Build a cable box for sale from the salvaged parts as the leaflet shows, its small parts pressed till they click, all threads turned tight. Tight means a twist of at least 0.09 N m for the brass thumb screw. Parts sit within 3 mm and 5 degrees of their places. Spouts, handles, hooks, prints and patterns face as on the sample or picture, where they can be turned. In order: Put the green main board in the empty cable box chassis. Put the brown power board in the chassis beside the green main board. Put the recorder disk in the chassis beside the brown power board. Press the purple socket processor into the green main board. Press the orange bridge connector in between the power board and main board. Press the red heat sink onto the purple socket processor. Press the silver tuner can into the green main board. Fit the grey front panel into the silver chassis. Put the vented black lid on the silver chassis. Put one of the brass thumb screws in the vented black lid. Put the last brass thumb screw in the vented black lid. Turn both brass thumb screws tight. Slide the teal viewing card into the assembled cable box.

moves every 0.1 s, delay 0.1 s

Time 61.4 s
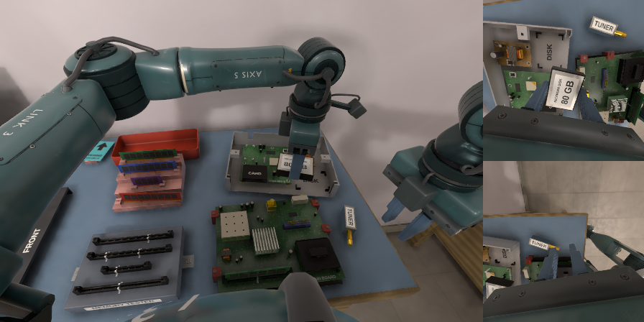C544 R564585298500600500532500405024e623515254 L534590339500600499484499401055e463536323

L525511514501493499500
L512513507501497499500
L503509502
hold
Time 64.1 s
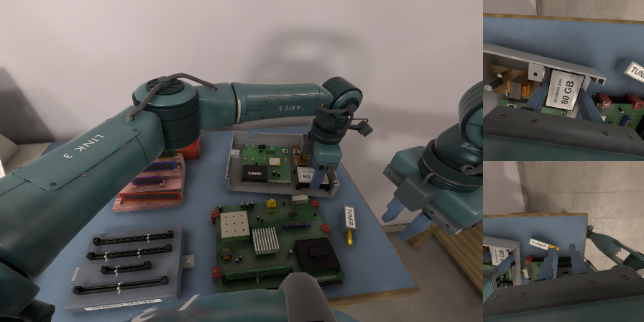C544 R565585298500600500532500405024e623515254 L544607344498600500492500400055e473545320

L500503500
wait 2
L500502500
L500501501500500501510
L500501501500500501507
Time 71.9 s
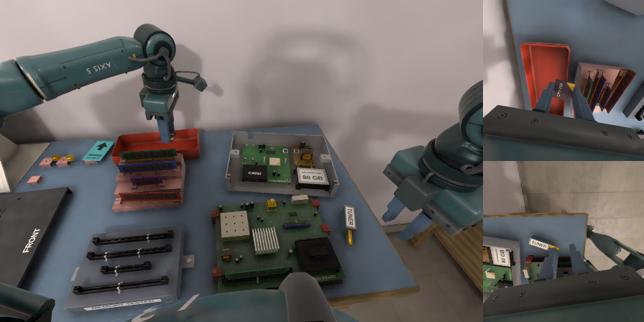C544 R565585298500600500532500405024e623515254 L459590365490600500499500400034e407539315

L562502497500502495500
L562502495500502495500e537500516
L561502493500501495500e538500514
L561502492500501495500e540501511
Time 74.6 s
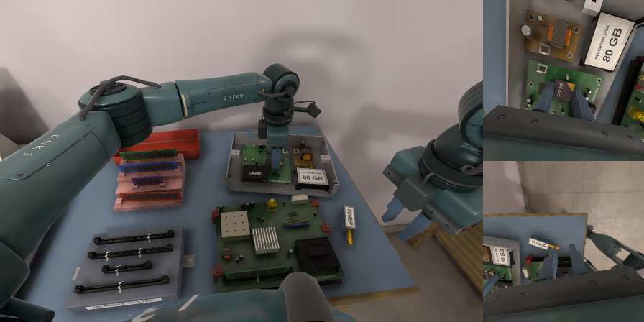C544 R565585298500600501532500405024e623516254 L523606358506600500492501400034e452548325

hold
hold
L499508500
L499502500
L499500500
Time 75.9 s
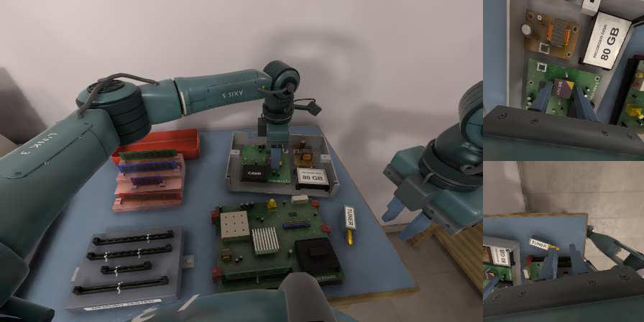C544 R564585298500600500532500405024e623515254 L521601357505600499493500400042e449544325

L454473484500493501500
L444479480500492502500
L442482479499491502500
L442483480499491502500
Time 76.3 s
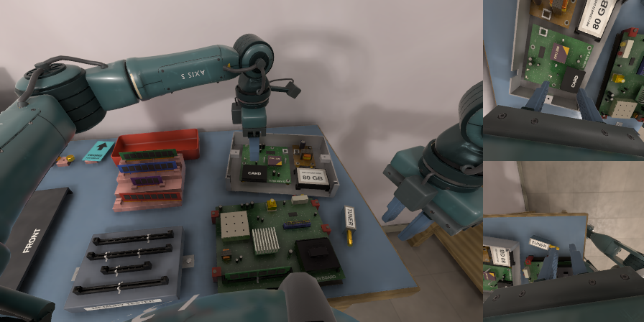C544 R565585298500600500532500405024e623515254 L501589350503600500503500400054e425540322

L441481482499491502500
L441479485499491501500
L443477487499491501500
L451477490499492502500
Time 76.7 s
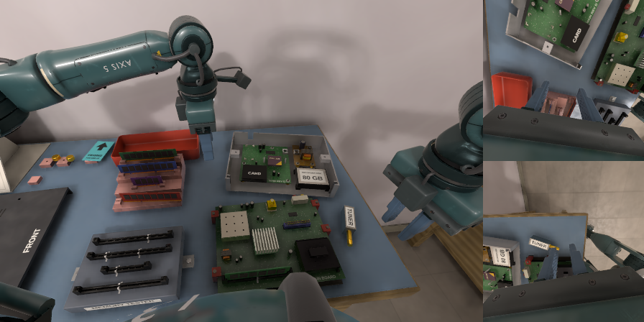C544 R565585298500600500532500405024e623515254 L475580343502600500517500401054e403537312

L460482493499494502500
L474494496499496501500
L487504498
L496505499500499501500
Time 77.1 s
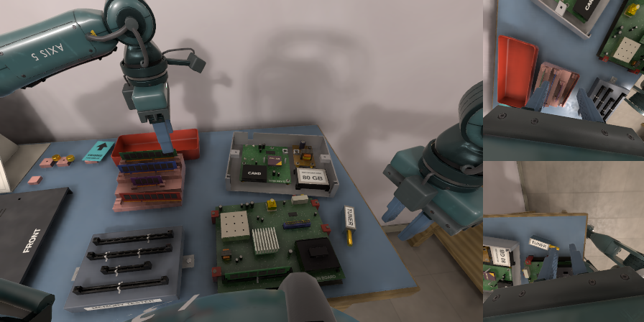C544 R565585298500600500532500405024e623515254 L460575340501600500525500403054e394536306

hold
L500500500
hold
hold
hold
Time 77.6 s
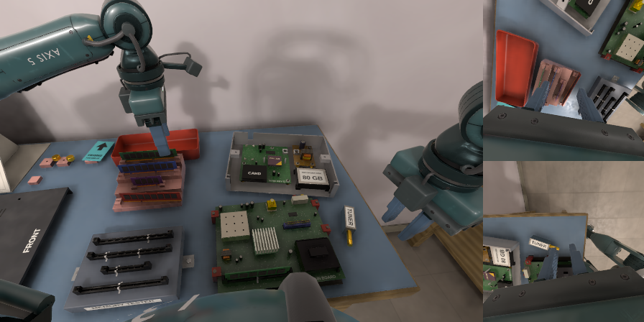C544 R565585298500600500532500405024e623515254 L460576340500600500525500403054e394536306

B500501501
B500503502
B500505505
B500507508
B500510511
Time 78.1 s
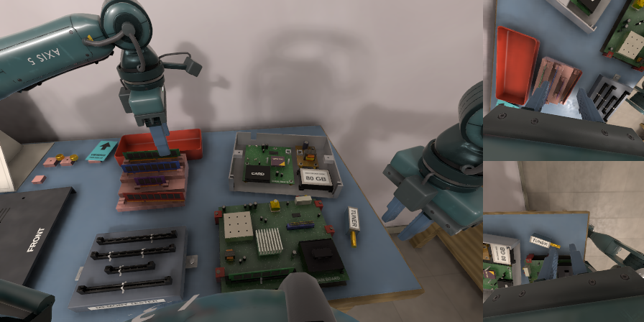C544 R564585298500600500532500405024e623515254 L460576340500600500525500403054e394536306

B501512514
B501514516
B501517519
B500520521
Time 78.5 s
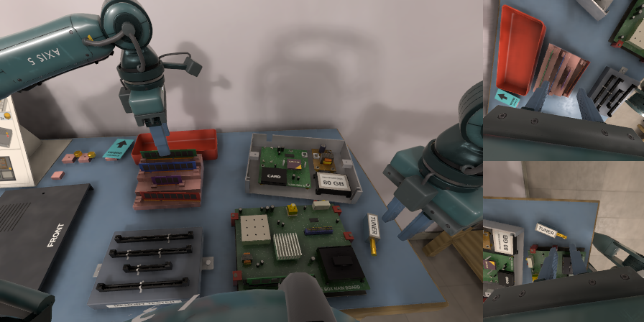C544 R564585298500600500532500405024e622515254 L460576340500600500525500403054e394536306

B500522524
B500523526
B501525528
B501527530
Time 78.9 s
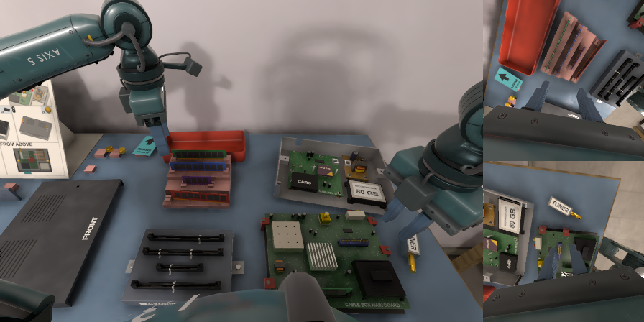C544 R564585298500600500532500405024e623515254 L460576340500600500525500403054e394536306

B501529532
B500531534
B500532535
B500534537
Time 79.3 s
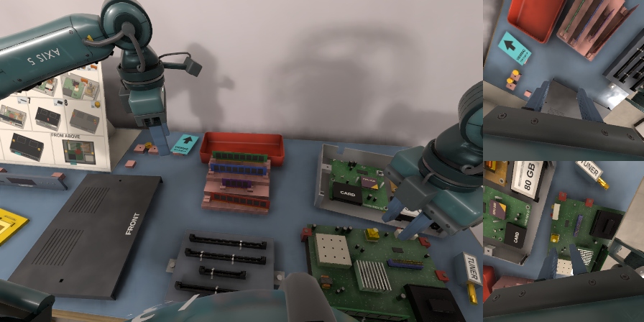C544 R565585298500600500532500405024e623515254 L460576340500600500525500403054e394536306

B501535538
B501536540
B500537541
B500538542
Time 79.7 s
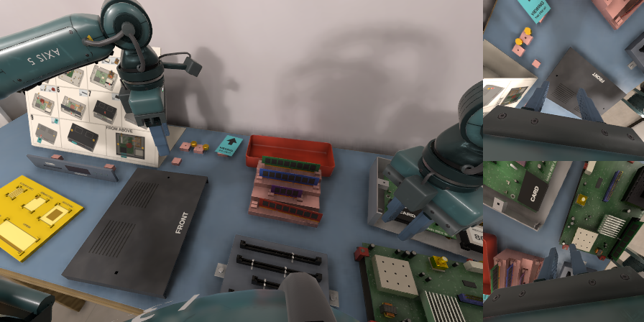C544 R564585298500600500532500405024e623515254 L460576340500600500525500403054e394536306

B500538542
B500538543
B500539543
B500540544
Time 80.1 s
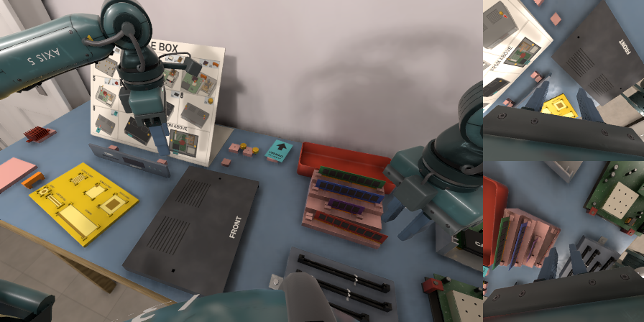C544 R564585298500600500532500405024e622515254 L460576340500600500525500403054e394536306

B500540543
B501539543
B501538543
B500538543
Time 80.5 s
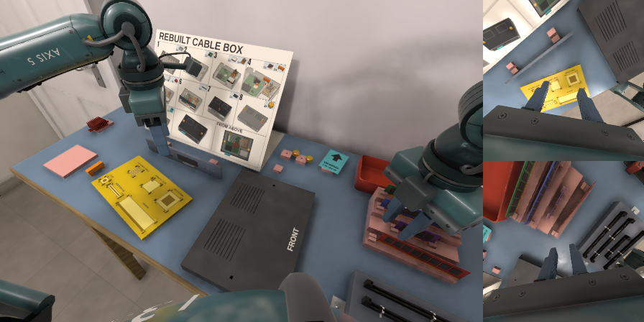C544 R565585298500600500532500405024e623515254 L460576340500600500525500403054e394536306

B500538542
B500537540
B500536539
B500535539
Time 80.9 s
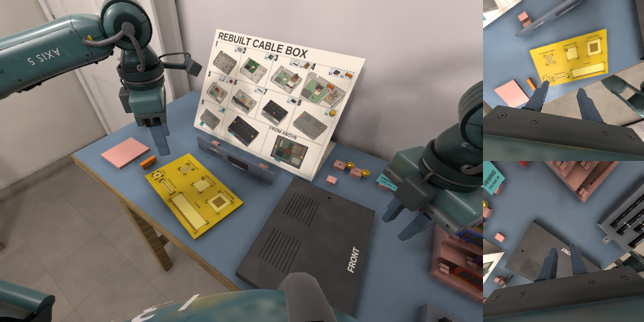C544 R565585298500600500532500405024e623515254 L460576340500600500525500403054e394536306

B501534538
B501532536
B500531534
B500529532
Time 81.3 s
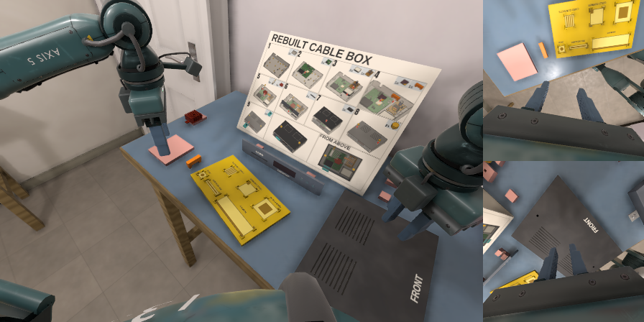C544 R565585298500600500532500405024e623515254 L460576340500600500525500403054e394536306

B501527530
B501526528
B501524526
B500521524
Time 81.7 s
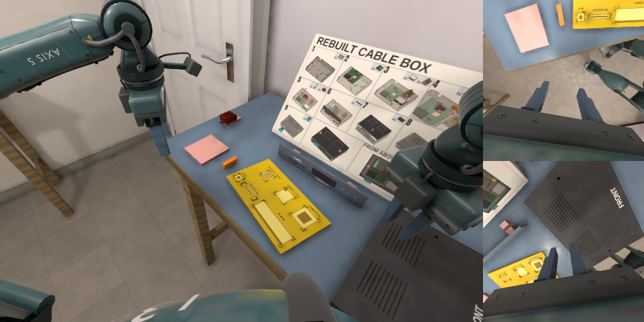C544 R565585298500600500532500405024e623515254 L460576340500600500525500403054e394536306

B500519522
B500517519
B501515516
B501513514
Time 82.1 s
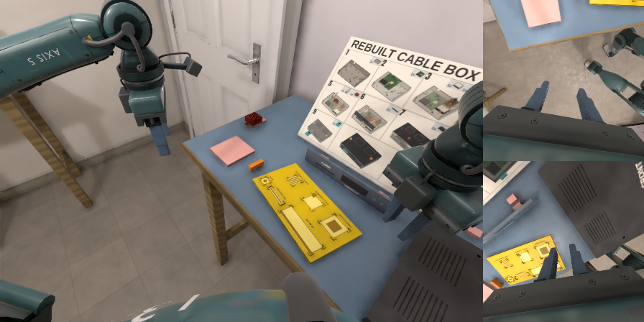C544 R565585298500600500532500405024e623515254 L460576340500600500525500403054e394536306

B500510511
B500508508
B500505506
B500503503
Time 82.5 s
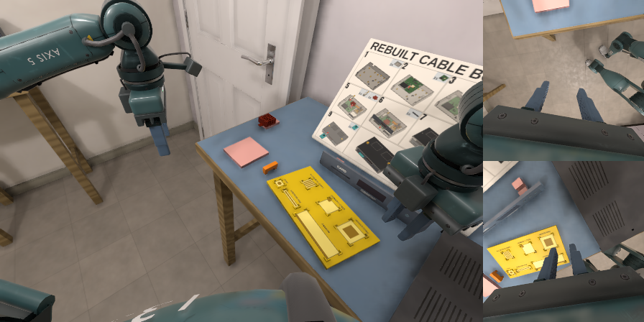C544 R565585298500600500532500405024e623515254 L460576340500600500525500403054e394536306

hold
hold
hold
hold
R492499510500498500500
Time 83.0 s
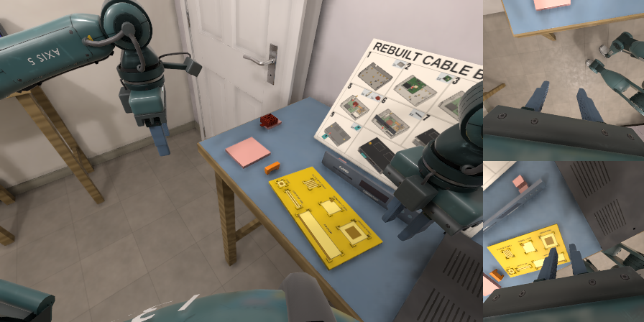C544 R565585298500600500532500405024e623515254 L460576340500600500525500403054e394536306

R483499522500497500500
R473504534500495500500
R466510542500494500500
R463512546500493500500e462503546
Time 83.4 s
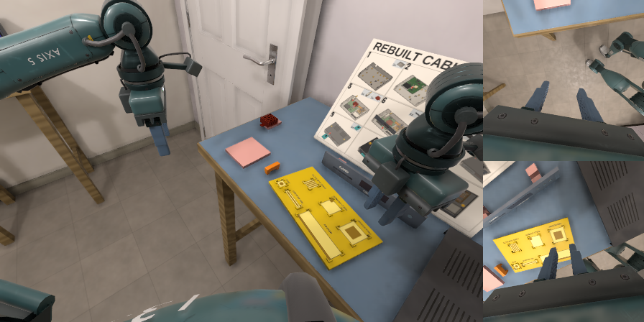C544 R556586309501600500538500407024e612515269 L460576340500600500525500403054e394536306

R463512547500493501500e459506542
R463513547500493501500
R463513547501493501500
R463513547501494500500
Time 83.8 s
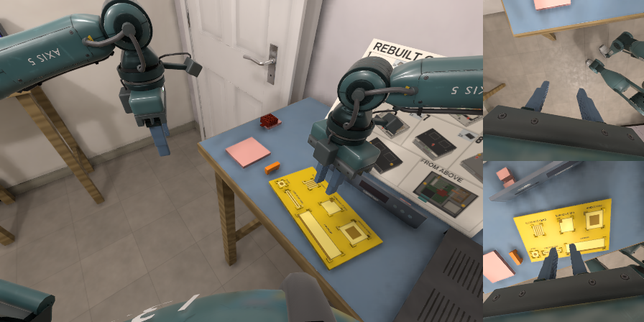C544 R540592330500600499548499412024e593519287 L460576340500600500525500403054e394536306

R464512546501494500500
R468511540501495501500
R475510532501496501500
R485511520501497500500
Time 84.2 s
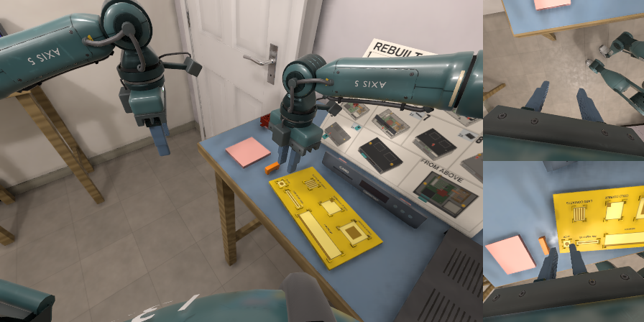C544 R525597348500600499555500416024e573528296 L460576340500600500525500403054e394536306

R493513510
hold
R501502501
hold
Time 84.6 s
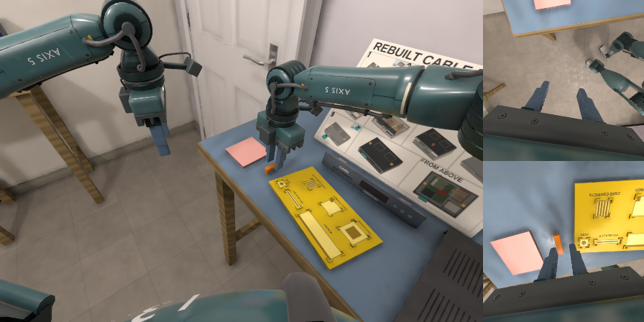C544 R522601352500600500556500417024e570531297 L460576340500600500525500403054e394536306

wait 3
R500500500
hold
hold
R499507505
R498514508
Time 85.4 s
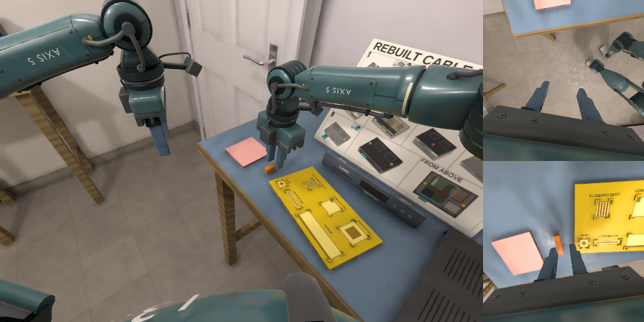C544 R522601353500600500556500417024e569532298 L460576340500600500525500403054e394536306

R498515505
R499512502500500499500
hold
R499502500
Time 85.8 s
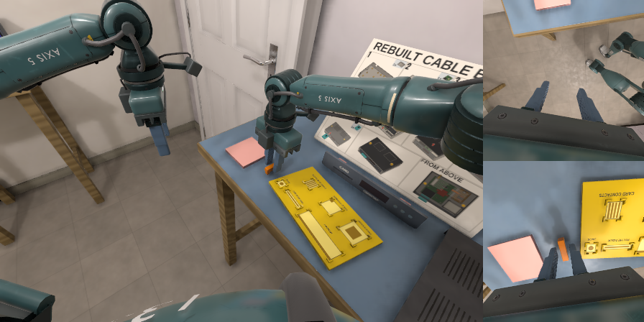C544 R521607355501600500556499417024e567535298 L460576340500600500525500403054e394536306

hold
R500500500500500500476
hold
hold
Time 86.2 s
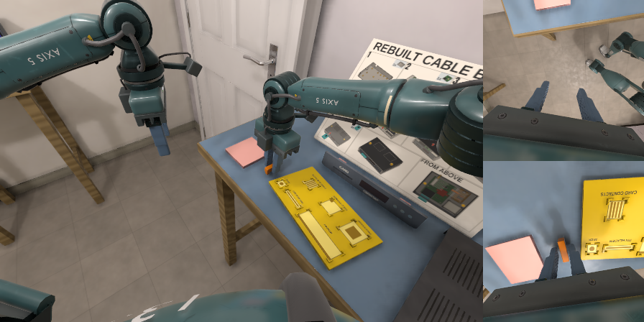C544 R521607355501600500556499417012e566535298 L460576340500600500525500403054e394536306

hold
hold
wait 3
R501486497
R502472492500501500500
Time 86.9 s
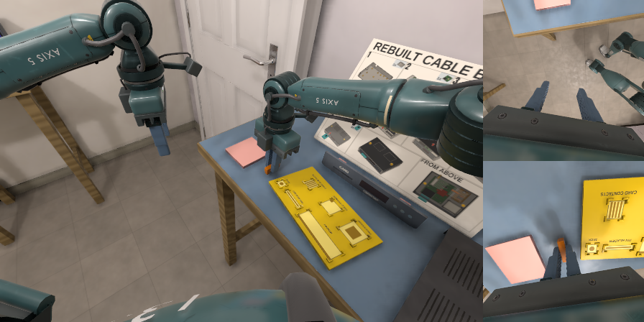C544 R521605354501600500556499417010e567534298 L460576340500600500525500403054e394536306

R504467477500502500500e522471492
R507469462500503501500e533468487
R510472454499504501500e536470483
R510474453499504500500
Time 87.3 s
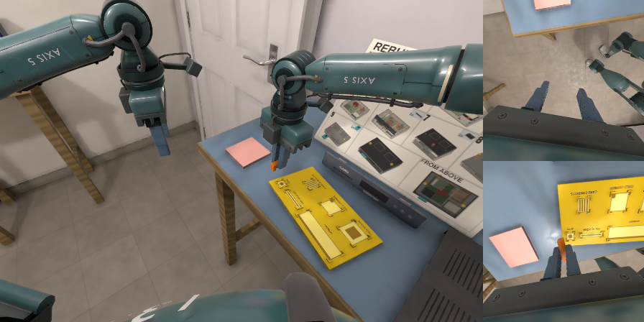C544 R524591340500600501552501415010e580520293 L460576340500600500525500403054e394536306

R509476461499504500500
R507480469499503500500
R504493480499502500500
R502504491
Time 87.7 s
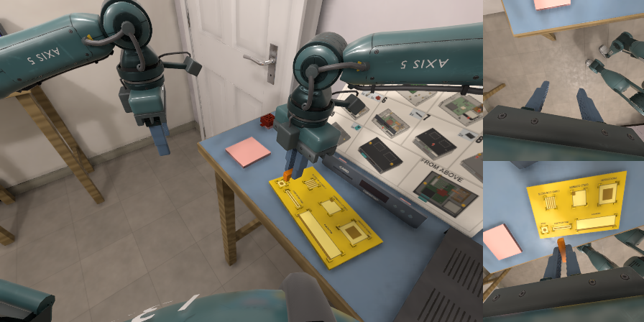C544 R527583326500600500548501413010e589513287 L460575340500600500525500403054e394536306

R501506497
hold
hold
hold
B502499496
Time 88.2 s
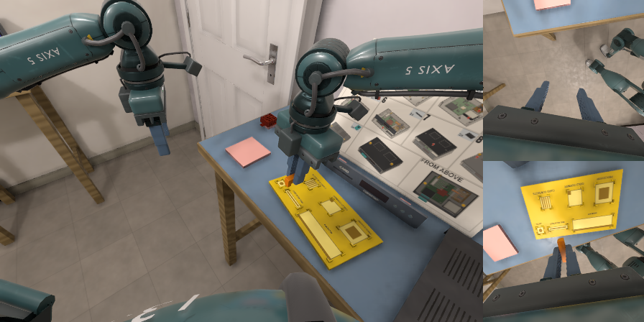C544 R527585325500600500548500412010e589514287 L460575340500600500525500403054e394536306

B507496484
B514492467
B520487451
B524484441
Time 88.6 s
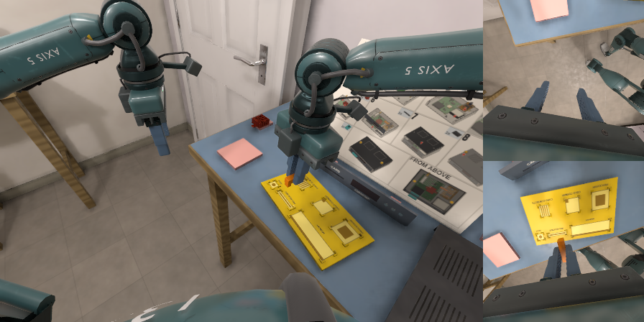C544 R527585326500600500548500412010e592514286 L460575340500600500525500403054e397536309

B526483436
B526483435
B525484440
B521487450
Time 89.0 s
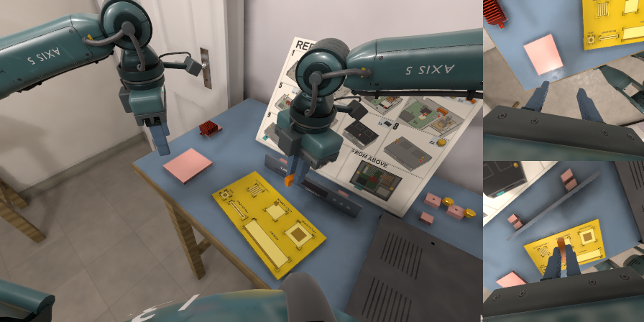C544 R527585325500600500548500412010e592514286 L460576340500600500525500403054e397536309

B514491464
B507495480
hold
hold
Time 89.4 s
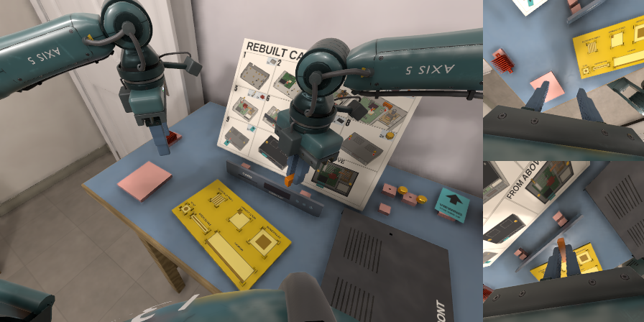C544 R527585325499600500548500412010e589514287 L460575340499600500525500403054e394536306

hold
hold
hold
L496502510500495500500
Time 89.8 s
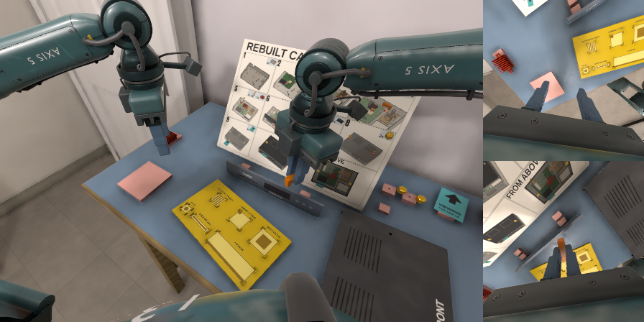C544 R527585325500600500548500412010e589514287 L460575340500600500525500403054e394536306

L491505521500488500500
L487514533500482500500
L484522542500478500500
L482526548500476500500
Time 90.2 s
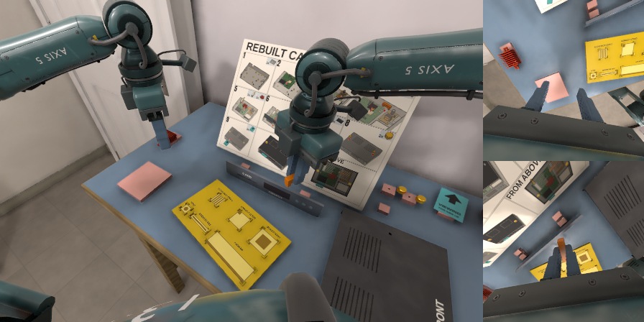C544 R527585325500600500548500412010e589514287 L455580351500600500545500411054e396539307

L481525550500476500500
L482523549501479500500
L483521548501481500500
L486519541501484500500
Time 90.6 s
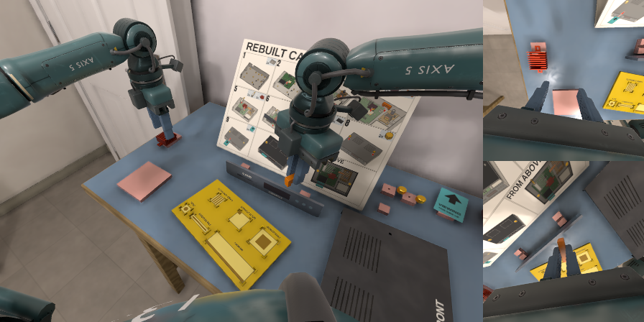C544 R527585325500600500548500412010e589514287 L447591372500600499572500431054e403542313

L489518532501488500500
L494517518501493500500
L498515507
L499508502
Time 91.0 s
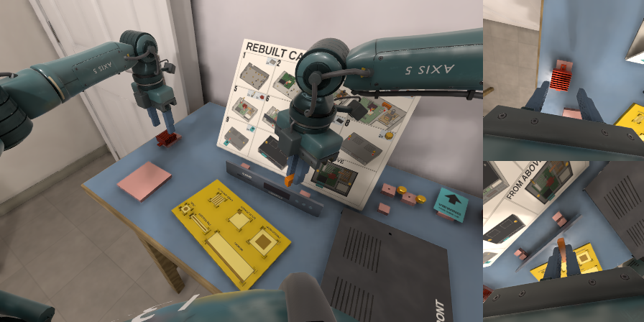C544 R527585325500600500548500412010e589514287 L443598383500600499582500443054e409545316

hold
L500500500
hold
hold
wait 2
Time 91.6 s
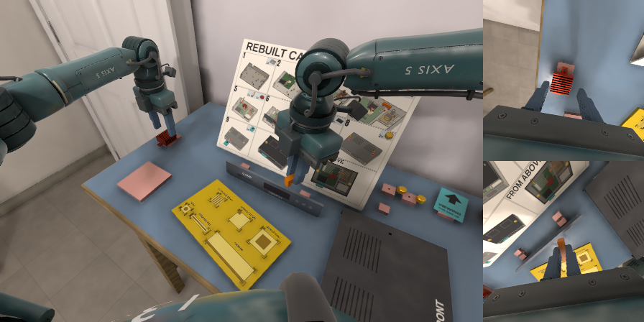C544 R527585325500600500548500412010e589514287 L443600384500600500582500442054e409545316

L499509502
L498517503500500501500
L498518502
L500514501
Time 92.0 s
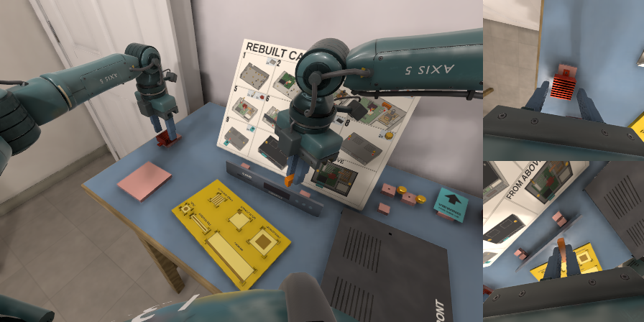C544 R527585325500600500548500412010e589514287 L442605384499600500582501442054e410547316

L500508500
L500502500
hold
L500499500500500500477
hold
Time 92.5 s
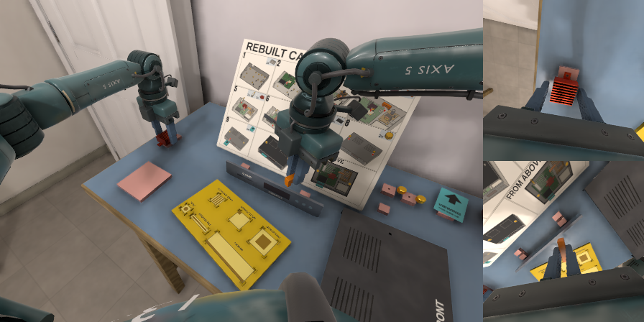C544 R527585325500600500548500412010e589514287 L442607384499600500582501442054e410548316

L500500500
hold
hold
hold
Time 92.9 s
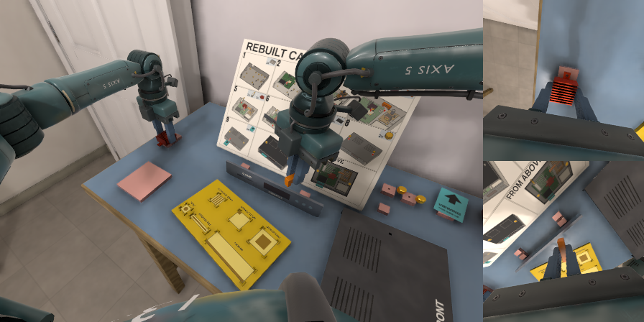C544 R527585325500600500548500412010e589514287 L442607384499600500582501442041e410548316

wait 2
L502485497500502500500
L504469491500505500500
L509463475500513500500
L514466459500522500500
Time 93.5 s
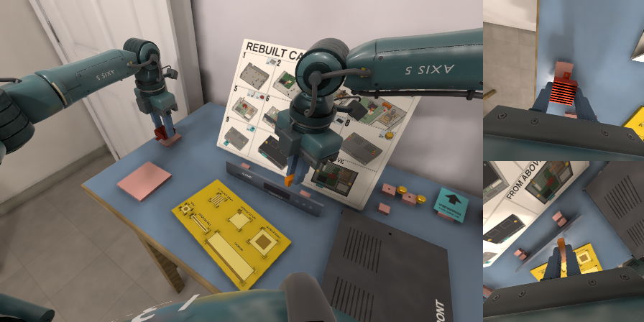C544 R527585325500600500548500412010e589514287 L445597379499600500576501434041e406544314

L517470450500527500500e473486484
L519472447499529500500
L519473448499531500500
L519472450499533499500
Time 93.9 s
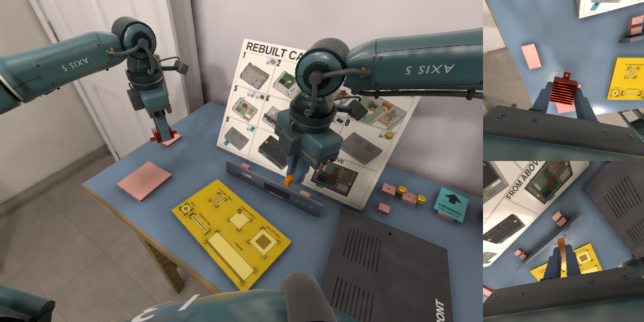C544 R527585325500600500548500412010e589514287 L453583357499600501541501409041e396539308

L516473457499531500500
L513477466499527500500
L509490478499518500500
L505502488499510500500
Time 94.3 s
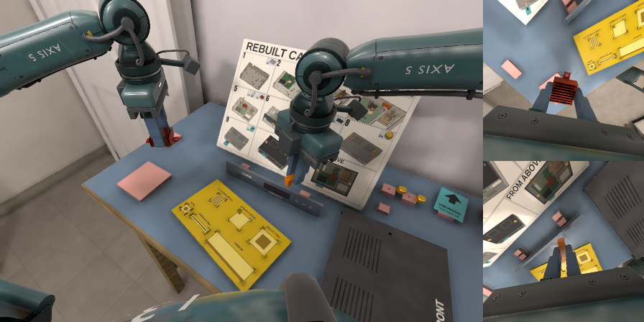C544 R527585325500600500548500412010e589514287 L458574342500600501503501400041e394536306

L502505495
L501502499
hold
hold
B499499500
